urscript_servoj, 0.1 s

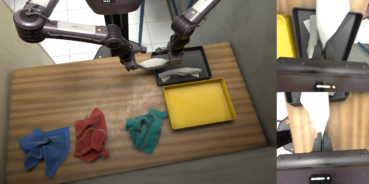R joints 103 20 -108 112 -53 5 93, 386 63 109, 0 34 -94, 100 0 0, 4. L joints 122 58 -130 125 -71 7 62, 386 252 108, 0 0 -100, -100 0 0, 7. Torso joints 701. Base. Camera 838 -23 1012, -32 8 -94, 15 99 3
servoj([1.7891, 0.3413, -1.8842, 1.9572, -0.9256, 0.0804, 1.6281]) # right
rq_move(245) # right
servoj([2.1348, 1.0144, -2.2710, 2.1839, -1.2374, 0.1174, 1.0859]) # left
rq_move(239) # left
set_torso([0.701])
set_base([0.000, 0.000, 0.0000])

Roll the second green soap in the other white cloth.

servoj([1.7792, 0.2266, -1.8617, 1.8885, -0.9309, 0.0773, 1.6824]) # right
rq_move(255) # right
servoj([2.1847, 1.1338, -2.3183, 2.1782, -1.2881, 0.0998, 0.9638]) # left
rq_move(244) # left
